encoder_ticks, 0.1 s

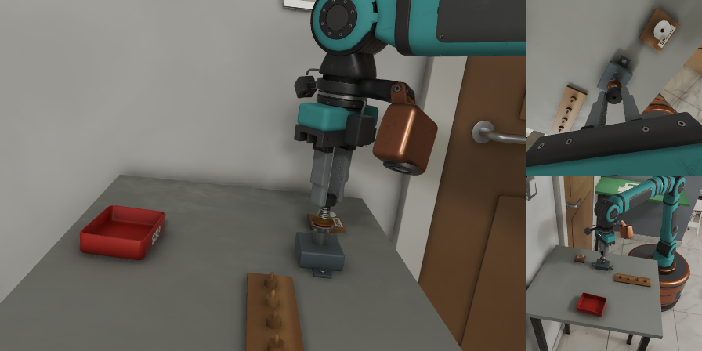R joints 48 17 79 0 84 -168, 572 -573 95, 0 1 -100, -87 -49 0, 25. Camera 825 17 293, -25 -93 -27, -97 23 11
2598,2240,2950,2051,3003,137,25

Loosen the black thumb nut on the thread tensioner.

2599,2241,2949,2051,3004,142,35
